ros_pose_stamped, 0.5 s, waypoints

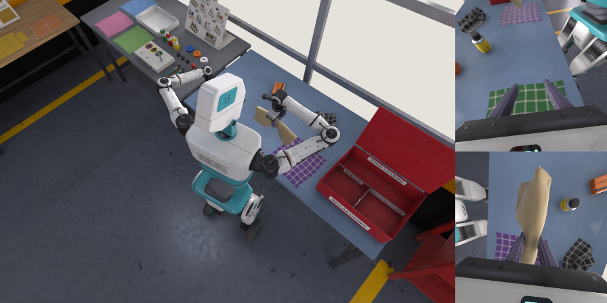R 395 -110 183, 9 3 -100, 97 -24 8, 31. L 442 261 69, -15 -65 -74, -97 23 0, 70. Base. Camera -461 -442 1489, 37 32 -87, 53 -84 -8
right_pose: {position: {x: 0.3951, y: -0.1103, z: 0.1829}, orientation: {x: 0.787, y: 0.615, z: 0.046, w: 0.013}}
right_gripper: {position: 0.0312}
left_pose: {position: {x: 0.4415, y: 0.2613, z: 0.0686}, orientation: {x: 0.579, y: -0.732, z: 0.224, w: 0.280}}
left_gripper: {position: 0.0704}
base: {forward: 0.0000, left: 0.0000, turn_left: 0.000}

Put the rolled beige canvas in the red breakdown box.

right_pose: {position: {x: 0.3981, y: -0.2504, z: 0.1986}, orientation: {x: 0.786, y: 0.612, z: 0.069, w: 0.048}}
right_gripper: {position: 0.0224}
left_pose: {position: {x: 0.4412, y: 0.2612, z: 0.0689}, orientation: {x: 0.579, y: -0.732, z: 0.224, w: 0.279}}
